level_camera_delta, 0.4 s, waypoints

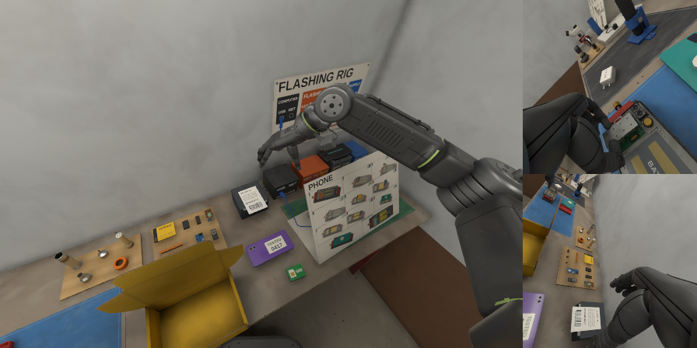R 49 361 377, 0 100 0, -99 0 15, 81, tips 13 -10 103, 18 89 104, 3 90 105, -11 90 102, -24 88 86. L -733 659 -207, 0 100 0, 90 0 43, 9, tips 14 -23 91, 15 -53 92, 5 -38 54, -8 -35 48, -18 -35 44. Base. Camera 1457, 0 72 69, 100 0 0

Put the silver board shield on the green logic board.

R500500500t500500500i500500500m500500500r500500500l500500500 L498503501504500500491t500496498i500504499m500500500r500500500l500500500 B500500500
